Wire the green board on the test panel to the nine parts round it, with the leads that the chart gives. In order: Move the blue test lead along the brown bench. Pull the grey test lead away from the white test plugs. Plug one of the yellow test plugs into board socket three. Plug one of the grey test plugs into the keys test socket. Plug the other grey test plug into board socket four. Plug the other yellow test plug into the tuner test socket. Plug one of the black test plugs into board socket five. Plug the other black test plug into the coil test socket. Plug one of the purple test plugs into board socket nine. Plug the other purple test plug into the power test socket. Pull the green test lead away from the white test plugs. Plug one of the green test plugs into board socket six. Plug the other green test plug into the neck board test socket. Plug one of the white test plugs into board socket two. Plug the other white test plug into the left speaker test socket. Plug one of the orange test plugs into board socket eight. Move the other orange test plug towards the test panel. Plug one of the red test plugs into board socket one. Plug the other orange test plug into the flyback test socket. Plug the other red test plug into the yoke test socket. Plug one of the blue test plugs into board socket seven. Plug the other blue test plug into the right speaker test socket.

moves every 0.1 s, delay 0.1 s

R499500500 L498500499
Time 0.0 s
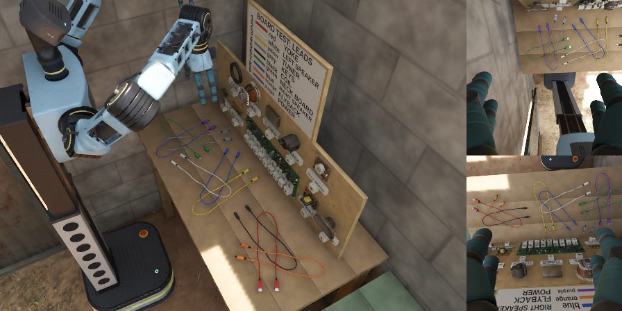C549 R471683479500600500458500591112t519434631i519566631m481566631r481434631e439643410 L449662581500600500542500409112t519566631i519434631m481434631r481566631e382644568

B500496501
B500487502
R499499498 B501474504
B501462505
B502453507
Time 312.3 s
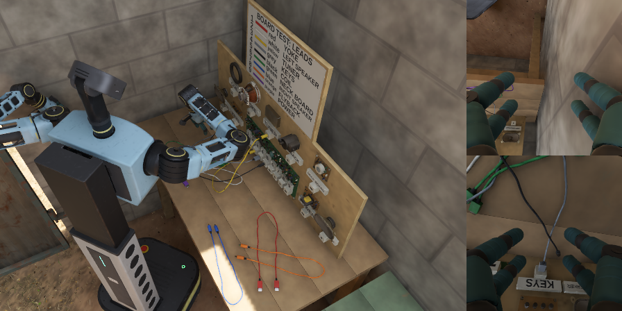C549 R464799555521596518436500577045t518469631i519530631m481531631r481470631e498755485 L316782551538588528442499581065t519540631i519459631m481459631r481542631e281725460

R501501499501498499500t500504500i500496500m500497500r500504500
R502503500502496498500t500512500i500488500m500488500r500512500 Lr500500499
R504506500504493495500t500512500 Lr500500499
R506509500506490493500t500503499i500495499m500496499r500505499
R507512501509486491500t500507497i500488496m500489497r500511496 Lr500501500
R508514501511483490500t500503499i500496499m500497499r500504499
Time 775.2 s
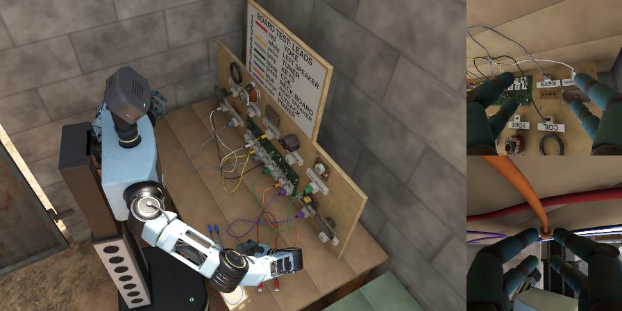C549 R503824412422553534460500408014t518487631i519517631m481513631r481485631e492750362 L416784569574567506492500600066t518541631i519459631m481459631r481541631e360777497

Rt500501500i500499500m500495500r500504500
Rt500499500m500495500r500504500
Rm500495500r500504500
Ri500499500r500504500
Rr500505500
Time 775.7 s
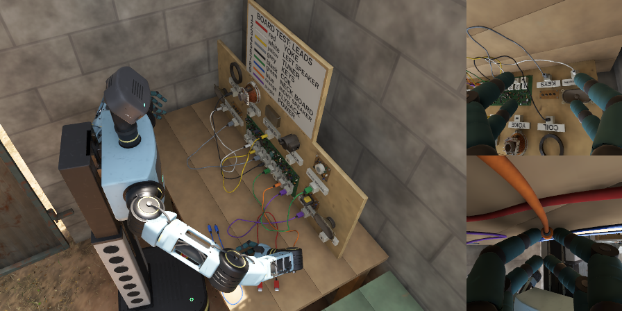C549 R503824412422553534460499408012t518490631i519517631m481506631r481491631e492750362 L416785569574567506492500600066t518541631i519459631m481459631r481541631e360777497

Rt500502499i500497499m500497498r500503499
Rt500506498i500492498m500492496r500507497
R499502500i500491497m500491496r500507496
R500500500m500491496
R499498500
R499496500
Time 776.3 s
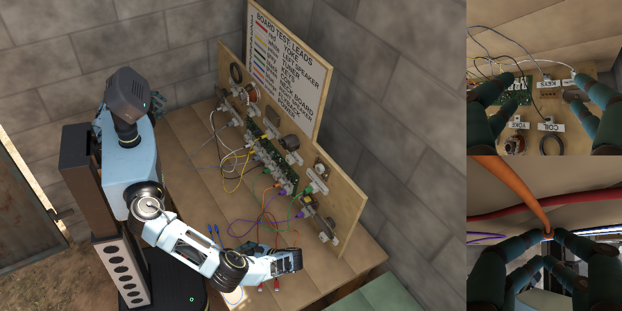C549 R503824412422553534460499408009t518492631i519517631m481505631r481493631e492750362 L416784569574567506492500600066t518541631i519459631m481459631r481541631e360777497

R497492500i500491497
R494486501500499499500t500502499i500494498m500494497r500505498
R490480502500498498500i500495499m500495498r500504498
R486476503500496498500e496482485
R484475504499496498500e496481485
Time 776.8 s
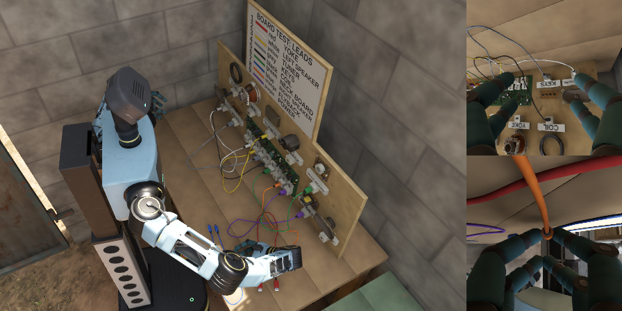C549 R502822412423554534460500408009t518491631i519516631m481504631r481492631e492748359 L416784569574567506492500600066t518541631i519459631m481459631r481541631e360777497

R485478504499496498500
R488483504
R492490503500498499500i500494498r500505498
Ri500495498
hold
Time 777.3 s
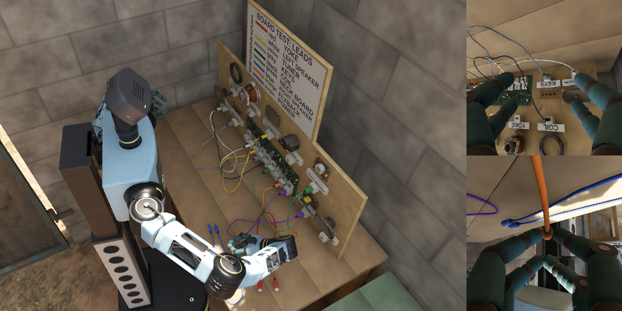C549 R497814413423556530464500407009t518491631i519516631m481505631r481492631e490742355 L416784569574567506491500600066t518541631i519459631m481459631r481541631e359778498

R499499500
hold
hold
hold
hold
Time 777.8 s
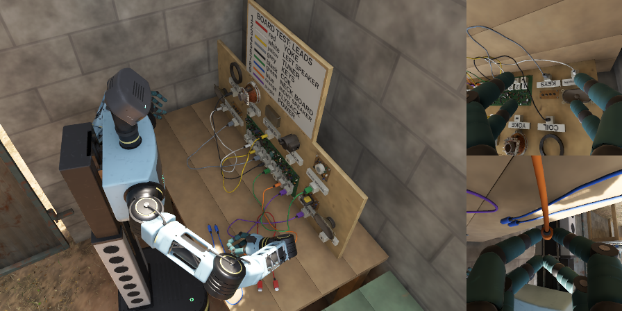C549 R496813414423556529465501406009t518491631i519516631m481505631r481492631e490742355 L416784569574567506492500600066t518541631i519459631m481459631r481541631e359778498

hold
R498499500500497500500
R496497501500495500500
R494495503500490499500
R491493505499485499500
R488490507499480498500
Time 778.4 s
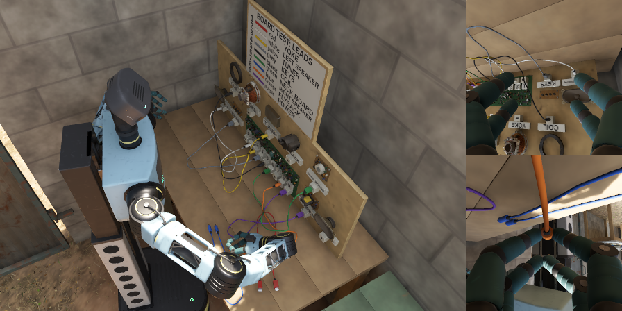C549 R495812414422556526469501405009t518491631i519516631m481505631r481492631e491741355 L416784569574567506492500600066t518541631i519459631m481459631r481541631e359778498

R486488507499477498500
R485487508500475498500
R484487508500474498500
R484487508500473498500
R484487508500473498500e512491523
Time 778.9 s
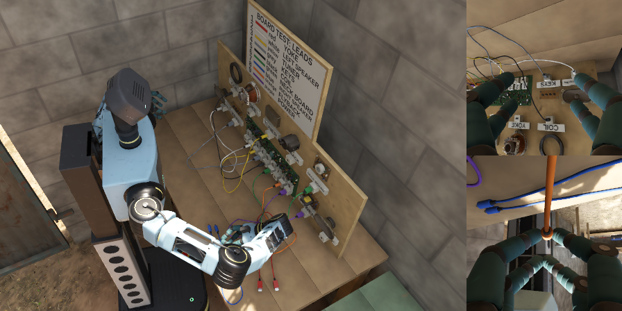C549 R490808416419559501499500400009t518491631i519516631m481505631r481492631e495740361 L416784569574567506492500600066t518541631i519459631m481459631r481541631e359778498

R485487508501473498500
R486487508501474498500
R489488508501474499500
R492488508500474499500
R496488509500474500500
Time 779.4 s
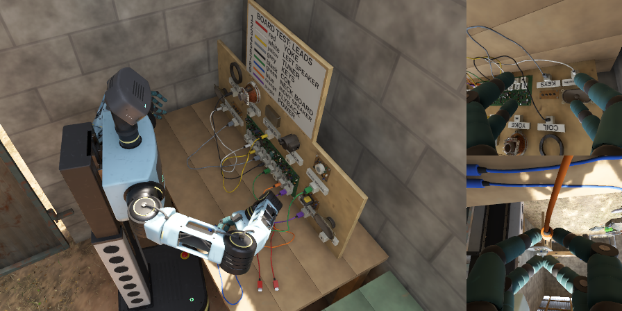C549 R485803419425561473534501406009t518491631i519516631m481505631r481492631e499737370 L416785569574567506492500600066t518541631i519459631m481459631r481541631e359778498

R499488510500473500500
R500489510500473500500e508491534
R501489511500473500500e508483537
R501489510500474500500e506479539
R501489510500474500500e503475538 Le500500500
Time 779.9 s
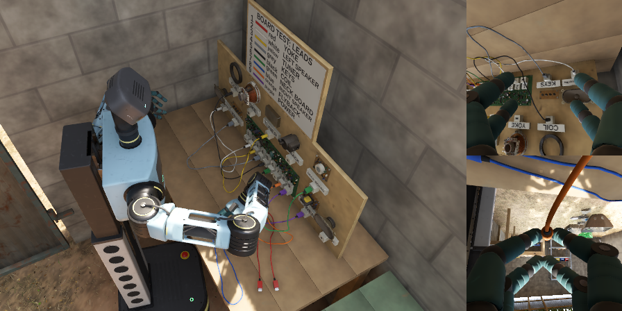C549 R485799422440561449565501424009t518491631i519516631m481505631r481492631e502734382 L416784569574567506492500600066t518541631i519459631m481459631r481541631e359778497

R501488510500474500500e501477534
R501489510500473500500e499478535
R502488510500473500500e497477534
R504488510500473500500e496479532
R505488511500474500500e493476533
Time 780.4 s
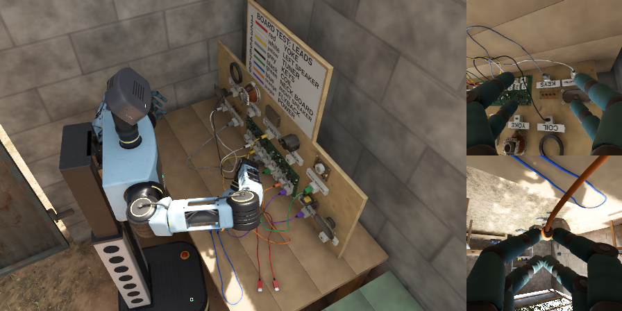C549 R486795426462561431588501452009t518491631i519516631m481505631r481492631e503725397 L416785569574567506491500600066t518541631i519459631m481459631r481541631e359778498

R507488511500474500500e492478531
R508488512500474500500e490476529
R510487512500474500500e488475529
R511487512500473500500e488477526
R511487512500473499500e488479522
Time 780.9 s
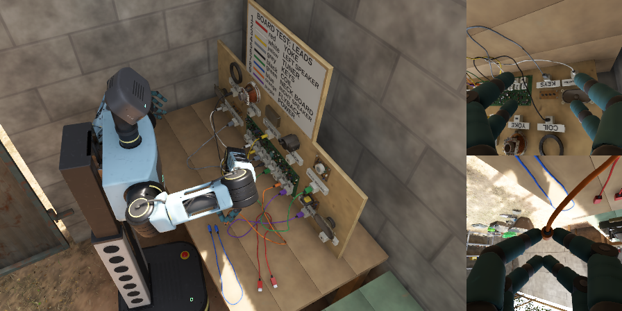C549 R490790430488561422599501486009t518491631i519516631m481505631r481492631e500716409 L416785569574567506491500600066t518541631i519459631m481459631r481541631e359778498

R511487512500473499500e486477521
R511488512500473499500e485477519
R511488511499474500500e486479515
R511488511499474500500
R512488512499474500500
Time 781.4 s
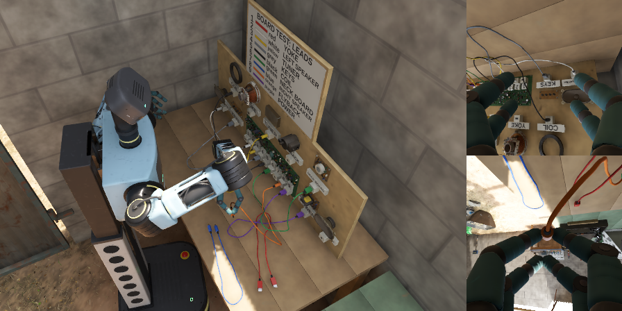C549 R495786435514561422598500518009t518491631i519516631m481505631r481492631e495707417 L416785569574567506491500600066t518541631i519459631m481459631r481541631e359778498

R512488513500473500500
R513488514500473499500
R513489514500473499500
R514489515499473499500
R514489515499473499500
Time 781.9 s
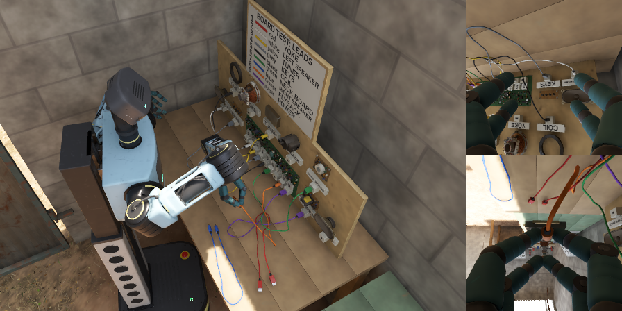C549 R501781441544560433584501555009t518491631i519516631m481505631r481492631e492702419 L416785569574567506492500600066t518541631i519459631m481459631r481541631e359778498

R515489516499473499500
R515489515499474499500e494485495
R515489516500474499500e494484493
R515489515500474499500
R515490516500473499500t500502501i500499501m500499500r500504500
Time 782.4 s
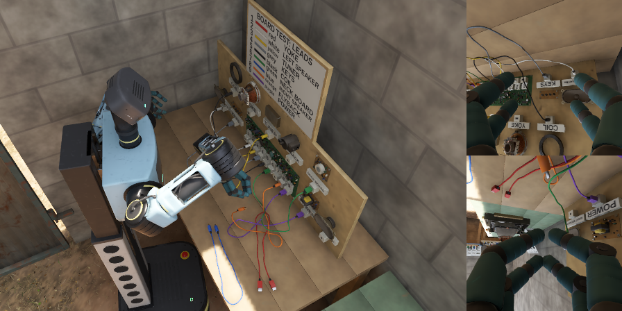C549 R507777448565559452559501581003t518493630i519512629m481505631r481492631e489697417 L416785569574567506492500600066t518541631i519459631m481459631r481541631e359778498

R513491513500477499500i500499502
R508494508500485499500t500502501m500499500r500504500
R504497504i500497501
Ri500496500
R500499500500499500500i500495500
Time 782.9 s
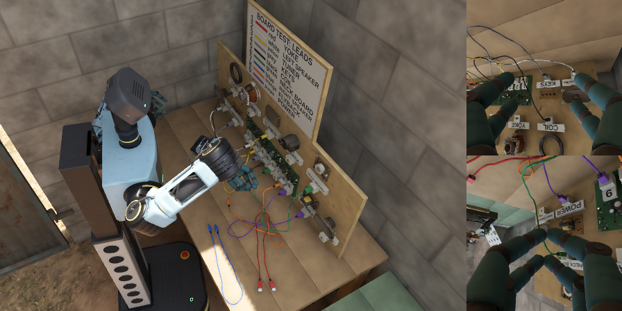C549 R512774453576558471536500593000t518495631i519511631m481506632r481493632e488693414 L416785569574567506492500600066t518541631i519459631m481459631r481541631e359778497

Ri500494500
Rt500503499i500495498m500493497r500507497
Rt500504498
hold
Rr500507497
Ri500495498m500493497
Re508509495
Rm500494497e518522489
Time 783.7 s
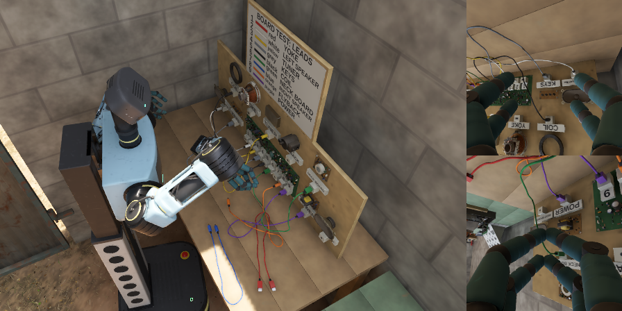C549 R512773454576558471535501594000t518496631i519508631m481506632r481493632e488693413 L416785569574567506492500600066t518541631i519459631m481459631r481541631e359778497

Re525534484
Re527542482
Ri500496498r500506497e525545482
Re518537487
Rm500495497
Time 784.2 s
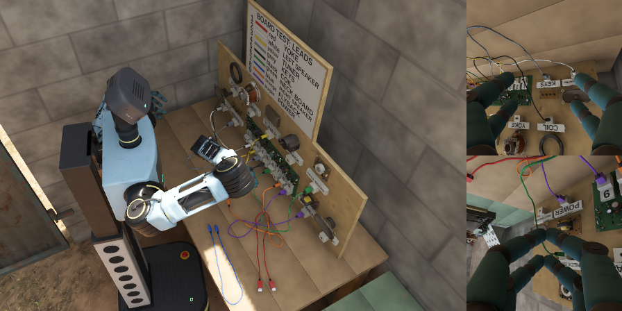C549 R512773454576558471535501594000t518496631i519508631m481506632r481494632e496705408 L416785569574567506492500600066t518541631i519459631m481459631r481541631e359778497

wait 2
Rr500505498
Rt500502499
hold
R500500498i500496498m500496498r500504498
R501502495501502501500t500495500i500503499m500503499r500497499
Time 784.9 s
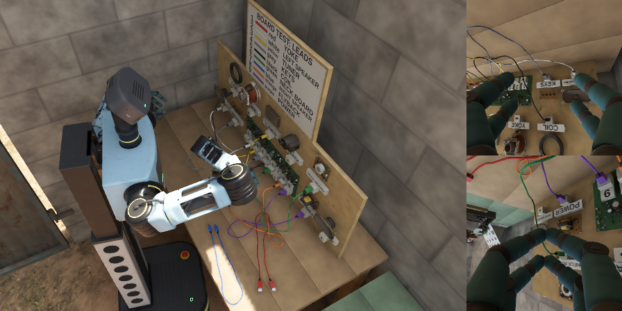C549 R512774454576558471535501594000t518496631i519508631m481506631r481494631e499710406 L416785569574567506492500600066t518541631i519459631m481459631r481541631e359778498

R502504491501504502500t500482501i500514500m500516500r500484500e500497495
R505509483502508505500t500479500i500522500m500525500r500475500e502499488
R508513475503512507500t500479500
R510519466505516509500i500512500
R512522459506519511500
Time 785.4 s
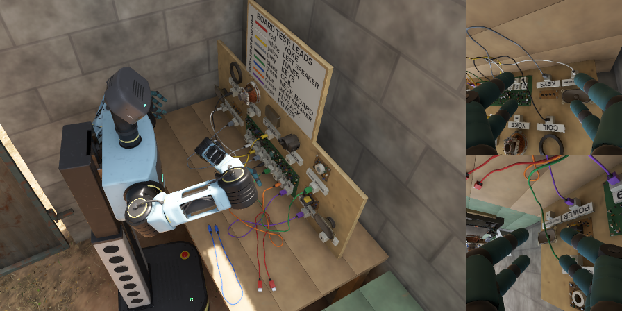C549 R514777449571562466543500590039t518473631i519528631m481528631r481472631e499710403 L416785570574567506492500600066t518541631i519459631m481459631r481541631e359778497

R513525455508520512500m500501500r500498500
R513525453508521512500
R513526452509522511500r500501500
R513526452509522511500t500501500e496513452
R512526452510522510500m500499500
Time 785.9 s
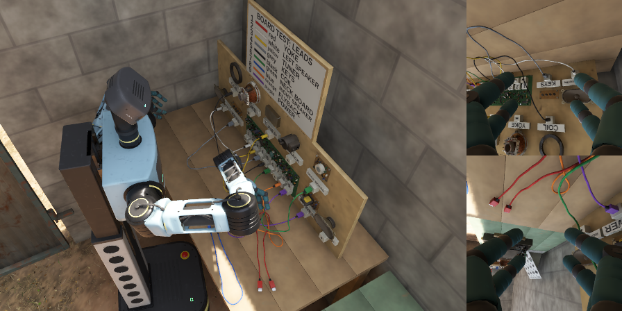C549 R519787431549576457566500575045t518469631i519530631m481531631r481469631e501716386 L416785569574567506492500600066t518541631i519459631m481459631r481541631e359778497

R512526452511522509500
R511526452511522509500
R511526452512522508500
R511526452512521507500
R511526453512521507500
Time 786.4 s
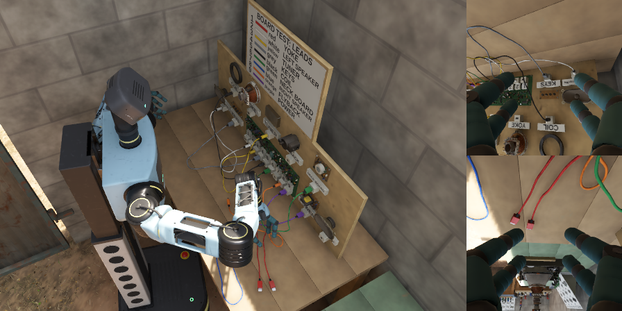C549 R523797413526587458585500553045t518470631i519530631m481530631r481469631e497722367 L416785569574567506492500600066t518541631i519459631m481459631r481541631e359778498

R510524456512520506500e479511463
R508522461511518504500
R506517469508514503500
R504512478506509501500
R502506487503505501500
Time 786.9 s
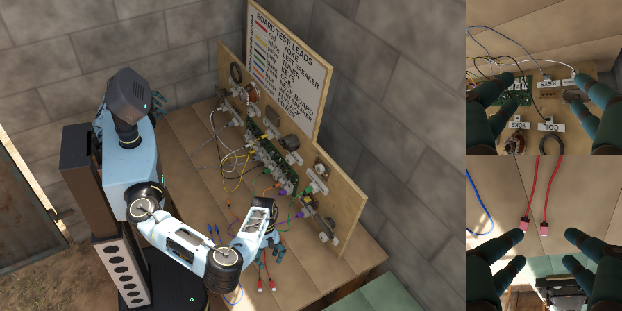C549 R526806397510594467595500530045t518470631i519530631m481530631r481469631e489727353 L416784569574567506492500600066t518541631i519459631m481459631r481541631e359778498

hold
hold
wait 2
R499501500498500499500t500505500i500495500m500495500r500505500
R500503499496500498500
R501506497492501497500t500505500m500495500r500505500
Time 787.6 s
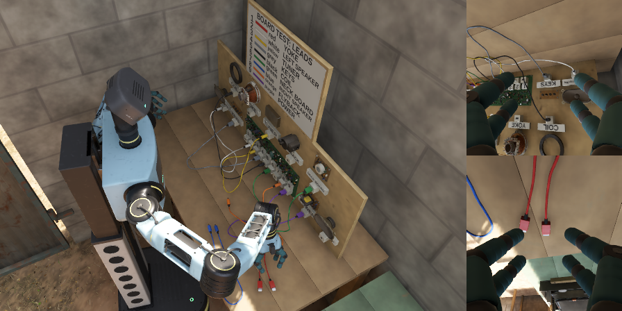C549 R527808395509594468596500528043t518471631i519530631m481529631r481470631e488727350 L416784569574567506492500600066t518541631i519459631m481459631r481541631e359778497

R502509495487501496500t500505500i500495500m500495500r500505500
R502513493483501495500t500504500i500495500m500495500r500505500
R502515491479501494500t500501500i500499500m500498500r500502500
R503517490477501494500t500504499i500493498m500493498r500507498
R503518491476501493500t501500500i500499500m500499500r500501500
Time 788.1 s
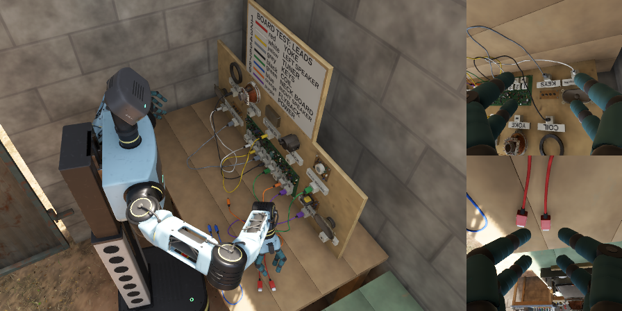C549 R528811393513587453596500526029t518478631i519523631m481522631r481477631e492729357 L416784569574567506492500600066t518541631i519459631m481459631r481541631e359778497

R503518491476501493500t500503499i500495499m500495499r500505499e519514540
R503518491476501493500t500500501i500501501m500501501r500499501
R503518492479501494500
R502518493482501495500
R502517494487500496500r500499500
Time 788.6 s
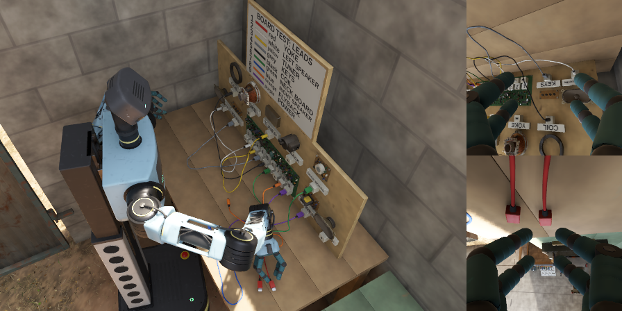C549 R529818388518566427597500524025t518479631i519520631m481520631r481480631e499735371 L416785569574567506491500600066t518541631i519459631m481459631r481541631e359778498

R501516495491500497500m500501500
R500512496
R499508497
hold
R499503499
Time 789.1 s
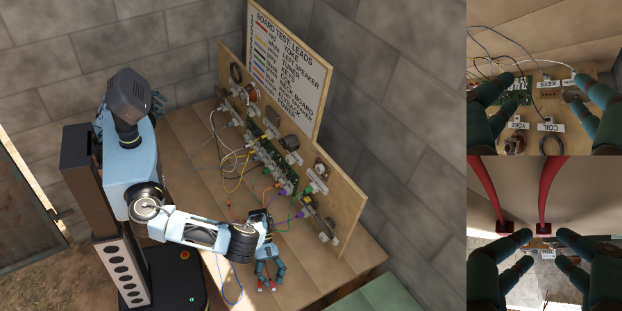C549 R530823386520556419597500524025t518480631i519521631m481521631r481479631e501741378 L416785569574567506492500600066t518541631i519459631m481459631r481541631e359778498

Rt501498500
Rt501497500
hold
Rt501496500
Rt501498501i500499500m500499500
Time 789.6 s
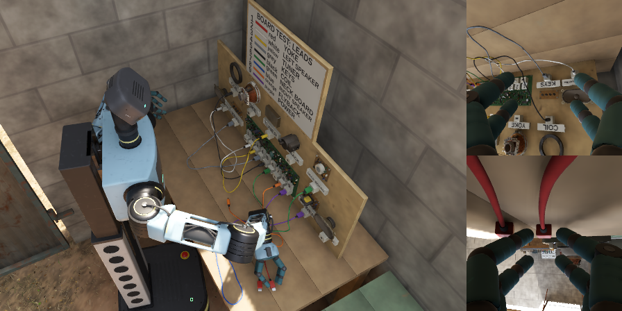C549 R530824386520556419597500524024t518481630i519521631m481521631r481479631e501741378 L416785569574567506492500600066t518541631i519459631m481459631r481541631e359778498

Rt501502500i500494499m500494499r500506499
R499502499500499499500t501504499i500491497m500491497r500509497
R499502499500498499500t501504499
R500502499500497499500t500504499i500494498m500494498r500506498
R500501498500497500500t500497502i500504502m500504502r500496502
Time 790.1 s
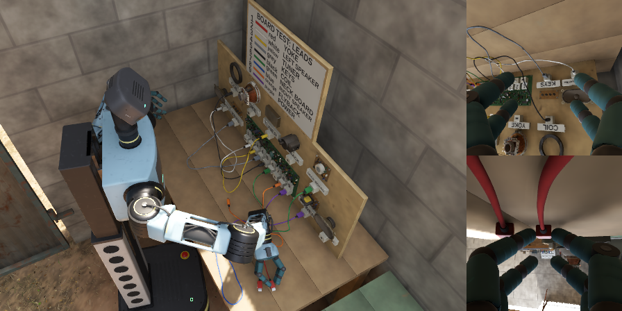C549 R530824386520556419597500525015t519484629i519515629m481514629r481486629e501741378 L416785569574567506492500600066t518541631i519459631m481459631r481541631e359778498

R500501498500497500500i500505502
Rt500496502i500505502
Rt500498501i500502501
Ri500502501
hold
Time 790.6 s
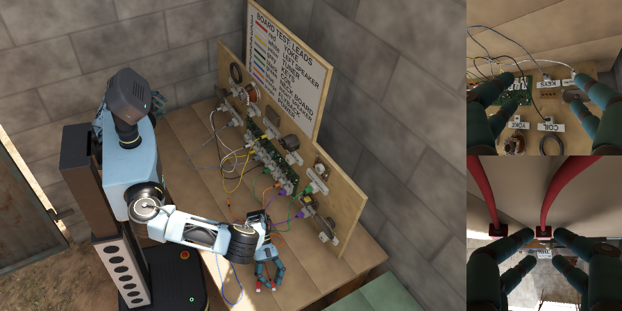C549 R530824386523556420596500528021t518481632i519518631m481517631r481482631e501741378 L416784569574567506492500600066t518541631i519459631m481459631r481541631e359778498

hold
Rt500506500i500495500m500495500r500505500
hold
Rt500507499i500494500m500495500
Ri500497500m500495500r500505500
Rt500501499i500499499m500495500r500505500
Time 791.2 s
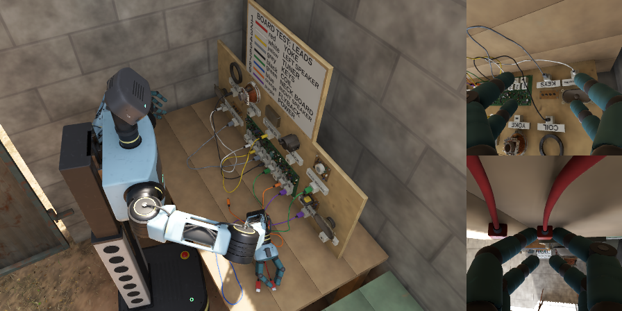C549 R530824386523556420596500528014t518486632i519516632m481513631r481487631e501741378 L416785569574567506492500600066t518541631i519459631m481459631r481541631e359778498

Rm500495500
Rm500495500r500505500
Rm500495500r500505500
Ri500499500r500505500
Rt500511496i500484494m500486493r500514493
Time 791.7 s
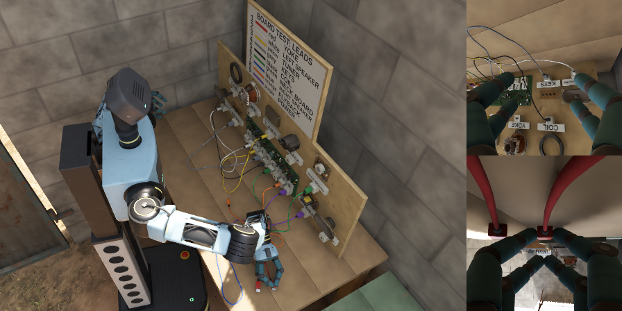C549 R530824386523556420596500528015t518485631i519516631m481507631r481493631e501741378 L416785569574567506492500600066t518541631i519459631m481459631r481541631e359778498

Rt500521489i500469483m500472480r500527481
Rt500527483i500459472m500463468r500536469
Rt500521488i500466479m500469477r500530478
Rt500514493i500474486m500478485r500522486
Rt500510496i500479490m500483490r500516490
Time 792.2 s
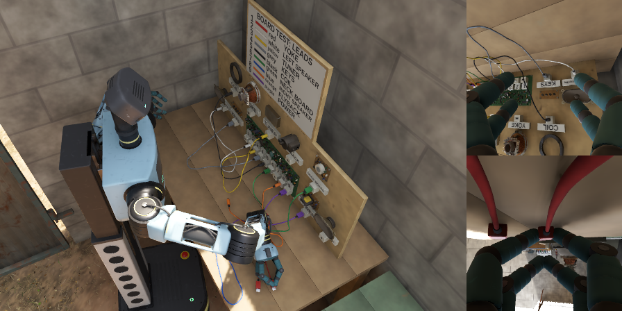C549 R530824386523556420596500528011t518489629i519515631m481504630r481495630e501741378 L416785569574567506492500600066t518541631i519459631m481459631r481541631e359778498

hold
hold
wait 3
R500499499
R500496498
R500492496
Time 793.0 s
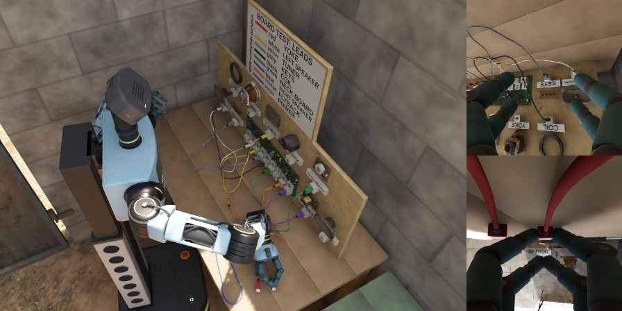C549 R530824386523556420596500528012t518488630i519515631m481505630r481494630e501741378 L416785569574567506492500600066t518541631i519459631m481459631r481541631e359778498

R500486493
R500481488
R500475482500499500500e496479481
R500472476
R500470471
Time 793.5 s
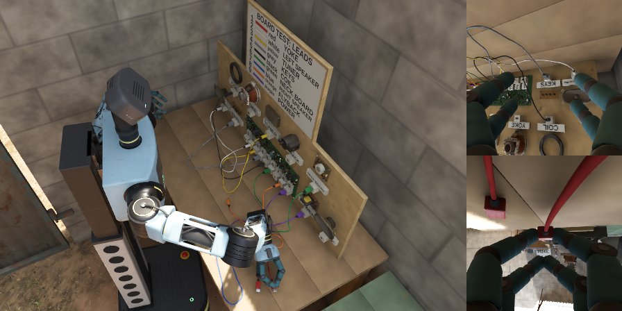C549 R531818382524556421596500529012t518488630i519515631m481505630r481494630e500737373 L416785569574567506492500600066t518541631i519459631m481459631r481541631e359778498

R500470468500499500500t500514494i500475487m500479487r500521488
R500469466500498500500t500517493i500471485m500475484r500525485e480484459
R499468464500497500500t500519491i500468481m500472480r500528481e474488454
R498467462499496500500t500522489i500465478m500469477r500531478e468492450
R498467462499495499500t500524487i500462474m500466473r500534474e463497450
